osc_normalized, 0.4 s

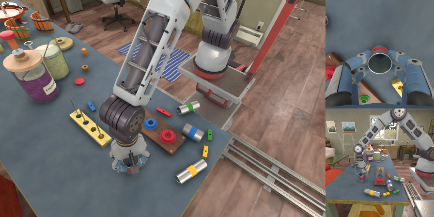R 893 56 57, 0 0 -100, 87 -49 0, 34, tips 19 -25 146, 18 26 146, -18 26 146, -18 -26 146. Camera 1034 262 623, -52 -37 -77, -64 77 6

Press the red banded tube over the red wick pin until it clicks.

[-0.387, 0.054, 0.475, 0.000, -0.001, 0.148, 0.69, 0.000, 0.000, 0.000, 0.000, 0.000, 0.000, 0.000, 0.000, 0.000, 0.000, 0.000, 0.000]
